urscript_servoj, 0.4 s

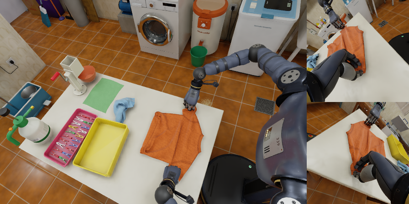R joints 41 61 -60 101 98 -58 -60, 444 -237 896, -1 0 -100, 10 99 0, 7, tips 15 36 124, 21 57 125, 4 58 125, -13 54 122, -27 55 109. L joints 49 60 -72 107 96 -53 -55, 420 189 896, 0 0 -100, -3 100 0, 14, tips 15 -33 125, 21 -61 125, 4 -62 125, -13 -62 121, -28 -64 109. Torso joints 779. Base. Camera 357 332 1879, 29 -45 -84, -92 -36 -12
servoj([0.7078, 1.0608, -1.0394, 1.7549, 1.7076, -1.0191, -1.0550]) # right
rq_move(236) # right
set_thumb([0.015, 0.036, 0.124]) # right
set_index([0.021, 0.057, 0.125]) # right
set_middle([0.004, 0.058, 0.125]) # right
set_ring([-0.013, 0.054, 0.122]) # right
set_little([-0.027, 0.055, 0.109]) # right
servoj([0.8478, 1.0447, -1.2612, 1.8648, 1.6685, -0.9194, -0.9588]) # left
rq_move(219) # left
set_thumb([0.015, -0.033, 0.125]) # left
set_index([0.021, -0.061, 0.125]) # left
set_middle([0.004, -0.062, 0.125]) # left
set_ring([-0.013, -0.062, 0.121]) # left
set_little([-0.028, -0.064, 0.109]) # left
set_torso([0.779])
set_base([0.000, 0.000, 0.0000])

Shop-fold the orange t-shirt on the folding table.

servoj([0.7210, 1.0987, -1.0207, 1.8166, 1.6941, -1.0077, -0.9682]) # right
rq_move(184) # right
set_thumb([0.015, 0.025, 0.124]) # right
set_index([0.021, 0.068, 0.125]) # right
set_middle([0.004, 0.069, 0.126]) # right
set_ring([-0.012, 0.063, 0.121]) # right
set_little([-0.029, 0.069, 0.109]) # right
servoj([0.8706, 1.0770, -1.2453, 1.9218, 1.6499, -0.9263, -0.8627]) # left
rq_move(171) # left
set_thumb([0.015, -0.024, 0.125]) # left
set_index([0.021, -0.069, 0.126]) # left
set_middle([0.004, -0.070, 0.125]) # left
set_ring([-0.013, -0.069, 0.121]) # left
set_little([-0.028, -0.071, 0.109]) # left
